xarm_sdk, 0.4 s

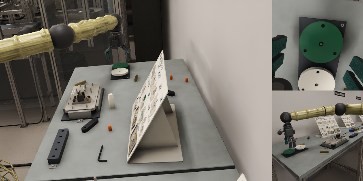R 974 -37 71, 0 1 -100, 77 -64 -1, 111. Base. Camera 227 -1653 672, 42 80 -42, 86 -50 -8
arm.set_servo_cartesian([973.8, -36.7, 71.0, -179.6, -0.2, 50.1])
arm.set_gripper_position(846)
base.move(0.0, 0.0, 0.0)

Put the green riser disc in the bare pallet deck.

arm.set_servo_cartesian([985.2, -25.9, 48.6, -180.3, -0.2, 51.6])
